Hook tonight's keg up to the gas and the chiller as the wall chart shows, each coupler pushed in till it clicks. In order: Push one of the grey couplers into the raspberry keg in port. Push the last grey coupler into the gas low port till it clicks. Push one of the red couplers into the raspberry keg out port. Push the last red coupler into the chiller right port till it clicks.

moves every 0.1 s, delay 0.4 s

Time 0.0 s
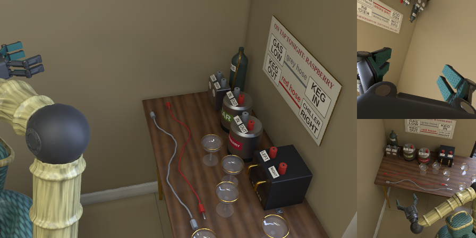C541 R387640483571507570430504571112e441615371

hold
B502500506
B508500520
R500500501 B516501538
B521501551
R500501502 B523501556
B522501554
R499500500 B518501544
B512500528
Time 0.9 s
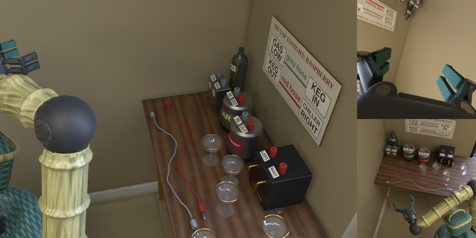C541 R379640488564507577423504564112e444615382

hold
R501499498
hold
hold
hold
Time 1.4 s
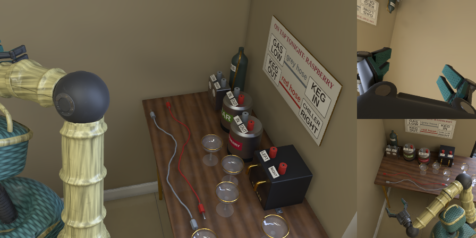C541 R368640494553507585415504553112e446615398

hold
hold
hold
R502500499500497499460
R505500498501494497460
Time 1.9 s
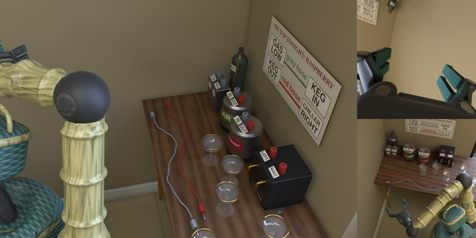C541 R368640494553507585415504553112e447615398

R510499496502490495460
R511500496502486493460e544509502
R513500494502484492471e554517510
R515501495502483491500e554517503
R515500494502483491500
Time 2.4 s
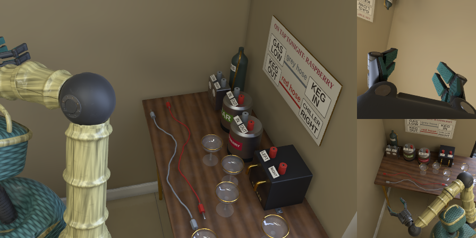C541 R370640493546504589411507545070e453615396

R514500492502483491500
R515502493502483491500
R516503494503483491500
R517502493503483490500
R516502493503484490500
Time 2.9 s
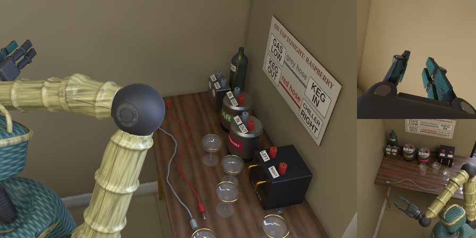C541 R378640489513495599404523514041e481623395

R517503493503484490500e547527480
R518505493503484490500e546528475
R519505491503484490500e545532476
R519505491503483490500
R519505492503483490500
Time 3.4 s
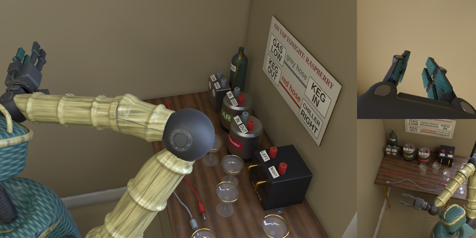C541 R386641486484490598408539489041e508637387

R520506491504484489500
R520507490504484489500
R521507491504484489500
R523508491504484489500
R523509490504484489500
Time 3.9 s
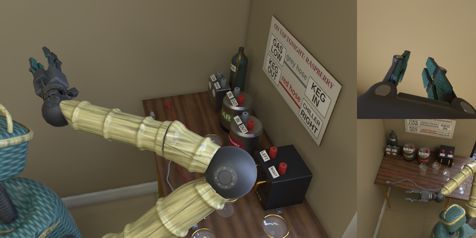C541 R397644481454490588424557467041e530655374

R523509489504484489500
R523509489504485489500
R524510489504485489500
R525511488504485489500
R526513488504485489500e497500478
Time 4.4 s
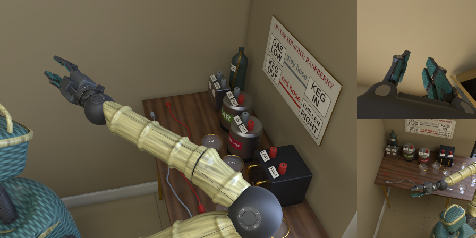C541 R410650474427496568453574453041e539664354

R527515488504485489500
R528516489504486488500
R528517488505486488500
R528518487505485488500
R530520487504485488500
